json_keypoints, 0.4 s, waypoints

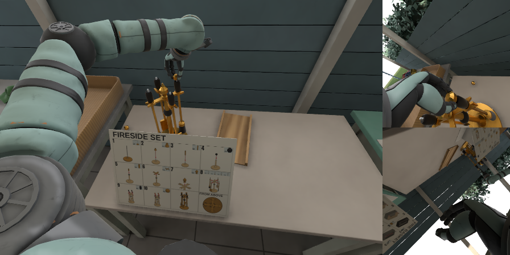R 460 -438 317, 97 -26 -2, 26 96 -5, 16, tips 13 25 105, 20 54 105, 6 53 105. L 565 418 341, 0 0 -100, -20 -98 0, 16, tips 12 -25 104, 20 -54 106, 5 -52 105. Base. Head 32 44. Camera 101 43 701, 56 38 -74, 53 -85 -4
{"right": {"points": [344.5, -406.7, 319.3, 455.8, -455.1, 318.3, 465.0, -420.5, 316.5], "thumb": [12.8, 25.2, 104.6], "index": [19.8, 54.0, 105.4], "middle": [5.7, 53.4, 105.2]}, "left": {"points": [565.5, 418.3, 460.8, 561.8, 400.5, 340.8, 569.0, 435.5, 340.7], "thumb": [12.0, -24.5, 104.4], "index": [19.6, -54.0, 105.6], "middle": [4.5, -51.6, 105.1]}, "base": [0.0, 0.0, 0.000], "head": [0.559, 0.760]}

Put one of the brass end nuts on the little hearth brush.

{"right": {"points": [344.4, -406.8, 319.3, 455.7, -455.1, 318.4, 464.9, -420.6, 316.5], "thumb": [12.5, 25.2, 104.8], "middle": [5.6, 53.7, 105.2]}, "left": {"points": [564.7, 418.3, 456.6, 562.5, 407.6, 336.6, 566.7, 428.2, 336.5], "thumb": [14.2, -40.6, 99.3], "index": [18.4, -43.4, 102.1], "middle": [4.5, -44.9, 102.3]}, "base": [0.0, 0.1, 0.000], "head": [0.557, 0.760]}
